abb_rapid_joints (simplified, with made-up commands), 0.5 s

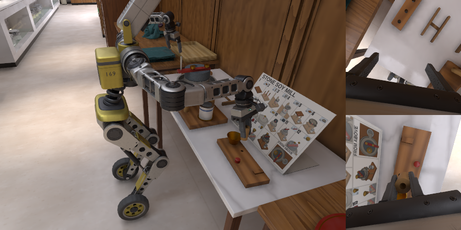R joints 114 83 -114 93 -103 86 79, 410 -540 141, 9 -25 -96, -93 -36 0, 25. L joints 135 69 -115 123 -82 92 70, 385 301 252, 24 9 -97, 34 -94 0, 110. Torso joints 317. Base. Camera -108 -1144 697, 27 80 -54, 95 -31 1
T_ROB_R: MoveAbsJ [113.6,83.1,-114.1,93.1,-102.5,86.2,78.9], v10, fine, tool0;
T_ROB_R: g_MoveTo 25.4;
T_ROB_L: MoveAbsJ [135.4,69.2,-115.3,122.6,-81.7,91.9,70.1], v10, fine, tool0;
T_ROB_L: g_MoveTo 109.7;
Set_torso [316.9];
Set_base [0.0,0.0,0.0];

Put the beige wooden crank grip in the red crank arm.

T_ROB_R: MoveAbsJ [116.2,82.6,-107.0,105.2,-96.4,88.6,51.6], v300, fine, tool0;
T_ROB_R: g_MoveTo 0.3;
Set_base [-0.1,0.1,0.0];
